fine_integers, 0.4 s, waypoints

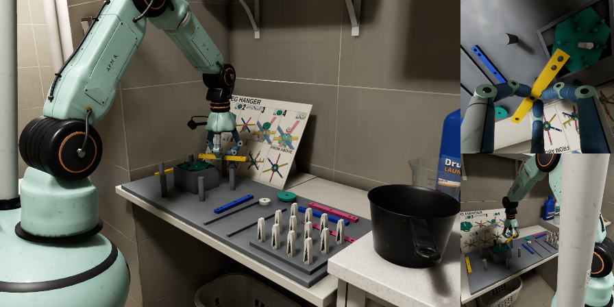R 475 93 126, 2 1 -100, 83 56 2, 17, tips 0 -19 133, 12 9 132, -13 9 131. Base. Camera -288 -783 479, 65 71 -28, 73 -68 -2
47453,9326,12608,14733,27619,281,1742,0,-1929,13258,1225,904,13154,-1275,900,13129,0,0,0

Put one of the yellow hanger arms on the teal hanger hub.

48818,11276,10836,16203,26743,498,250,0,-1633,13124,1041,612,12989,-1089,597,12944,-93,-13,-3
